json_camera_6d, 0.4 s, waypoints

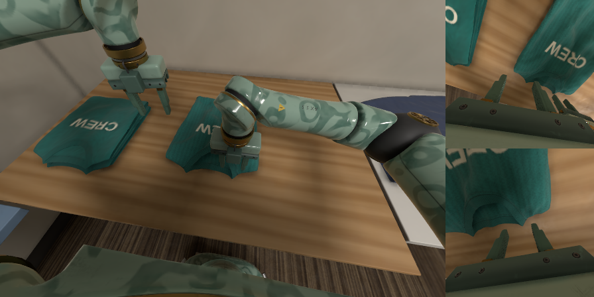R 29 44 435, 0 58 81, 99 13 -8, 48. L -176 -101 395, 1 59 81, 100 -5 2, 54. Base. Head 9 54. Camera 447, 0 -58 -81
{"right": {"position": [0.029, 0.044, 0.435], "rotation": [0.152, -0.803, 0.577, 0.988, 0.126, -0.084], "gripper": 0.048}, "left": {"position": [-0.176, -0.101, 0.395], "rotation": [-0.052, -0.808, 0.587, 0.999, -0.047, 0.024], "gripper": 0.054}, "base": [0.000, 0.000, 0.000], "head": [0.150, 0.948]}

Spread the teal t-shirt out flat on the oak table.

{"right": {"position": [0.032, 0.073, 0.480], "rotation": [0.144, -0.803, 0.579, 0.990, 0.120, -0.080], "gripper": 0.048}, "left": {"position": [-0.176, -0.101, 0.395], "rotation": [-0.052, -0.808, 0.587, 0.999, -0.047, 0.024], "gripper": 0.054}, "base": [0.000, 0.000, 0.000], "head": [0.150, 0.947]}
